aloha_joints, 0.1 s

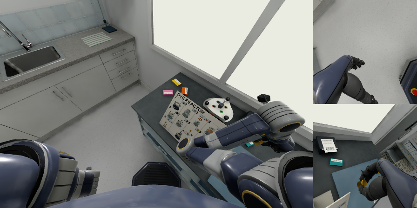R joints -22 30 63 133 -59 -104 18, 248 -435 1107, 0 0 -100, -15 -99 0, 11, tips 15 33 124, 24 58 125, 6 60 125, -10 43 56, -22 42 51. L joints 96 17 0 22 -7 -34 -33, 28 467 594, -38 -44 -81, -38 -72 57, 96, tips 15 12 123, 21 -106 124, 4 -106 125, -13 -107 122, -28 -104 102. Torso joints 721. Base. Camera 102 3 1571, 57 2 -82, 4 -100 0
[1.676, 0.302, -0.005, 0.383, -0.117, -0.597, -0.570, 1.00, 0.015, 0.012, 0.123, 0.021, -0.106, 0.124, 0.004, -0.106, 0.125, -0.013, -0.107, 0.122, -0.028, -0.104, 0.102, -0.388, 0.527, 1.092, 2.315, -1.033, -1.821, 0.311, 0.12, 0.015, 0.033, 0.124, 0.024, 0.058, 0.125, 0.006, 0.060, 0.125, -0.010, 0.043, 0.056, -0.022, 0.042, 0.051, 0.721, 0.000, 0.000, 0.000]

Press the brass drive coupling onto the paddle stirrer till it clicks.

[1.677, 0.297, -0.004, 0.394, -0.115, -0.602, -0.573, 1.00, 0.015, 0.012, 0.123, 0.021, -0.106, 0.124, 0.004, -0.106, 0.125, -0.013, -0.107, 0.122, -0.028, -0.104, 0.102, -0.381, 0.738, 0.991, 2.212, -1.202, -1.768, 0.245, 0.00, 0.016, 0.047, 0.118, 0.023, 0.051, 0.122, 0.005, 0.052, 0.122, -0.010, 0.043, 0.056, -0.022, 0.042, 0.051, 0.720, 0.000, 0.000, 0.000]
